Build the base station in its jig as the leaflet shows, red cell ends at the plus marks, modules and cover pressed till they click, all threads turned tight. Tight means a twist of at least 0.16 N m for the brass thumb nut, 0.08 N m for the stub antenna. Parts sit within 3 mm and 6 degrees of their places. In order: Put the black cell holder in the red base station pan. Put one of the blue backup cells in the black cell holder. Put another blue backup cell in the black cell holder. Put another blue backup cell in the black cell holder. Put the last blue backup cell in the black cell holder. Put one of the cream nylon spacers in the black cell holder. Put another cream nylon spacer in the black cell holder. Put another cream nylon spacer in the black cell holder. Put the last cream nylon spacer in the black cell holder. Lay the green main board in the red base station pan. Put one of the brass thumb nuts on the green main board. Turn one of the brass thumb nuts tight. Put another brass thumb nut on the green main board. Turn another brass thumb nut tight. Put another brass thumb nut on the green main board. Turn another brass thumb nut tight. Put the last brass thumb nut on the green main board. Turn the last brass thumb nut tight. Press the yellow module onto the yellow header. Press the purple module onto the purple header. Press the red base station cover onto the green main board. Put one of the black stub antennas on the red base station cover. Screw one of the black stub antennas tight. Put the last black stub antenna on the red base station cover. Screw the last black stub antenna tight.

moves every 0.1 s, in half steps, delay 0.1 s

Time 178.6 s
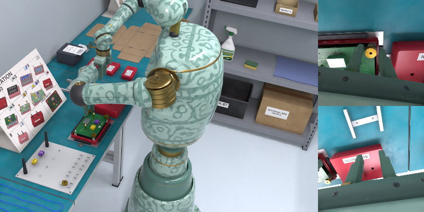C538 R453776661500600502530498595032e496686706 L443797610500600500545500589031e447718541

L503498500500384500500
L500498500500384500500e497480510
L500500500498384499500
L503500500498384499500
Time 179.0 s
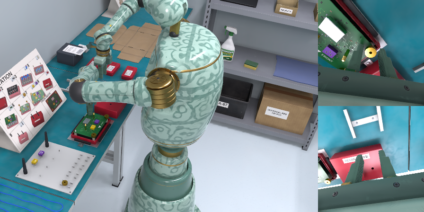C538 R453776661500600502530498595032e496686706 L443797610500600500448500585031e447714543

L503498500500384500500
L501498498500384500500
L500498500498384499500
L500498500498384499500e498478513
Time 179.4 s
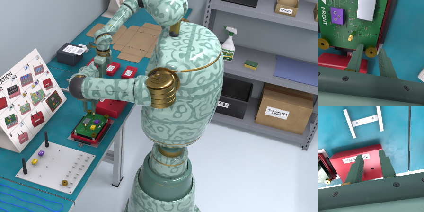C538 R453776661500600502530498595032e496686706 L443797610500600500401500513031e446711544

L502500501500384500500
L503498500500382500500
L501498498500384500500
L501500498498384499500
